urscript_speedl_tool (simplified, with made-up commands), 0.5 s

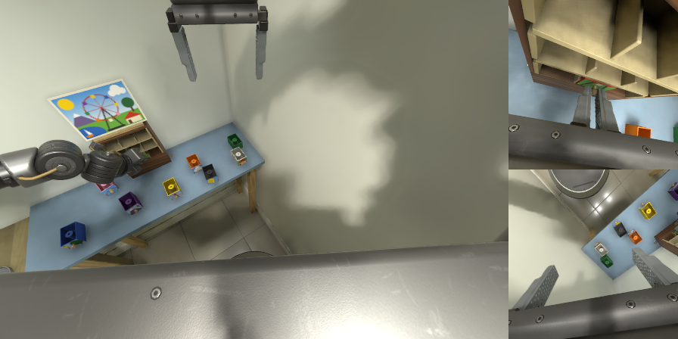R -52 158 317, 0 100 0, -100 0 -6, 110. L -447 540 401, -14 73 66, 81 -31 51, 8. Base. Camera 638, 0 83 55, 100 0 0

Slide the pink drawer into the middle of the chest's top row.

right: speedl(in_tool([0.000, 0.000, 0.000, 0.00, 0.00, 0.00]), a=5)
right: rq_move(0)
left: speedl(in_tool([-0.002, -0.001, -0.002, 0.00, 0.00, 0.00]), a=5)
left: rq_move(208)
set_base([0.000, 0.000, 0.000])
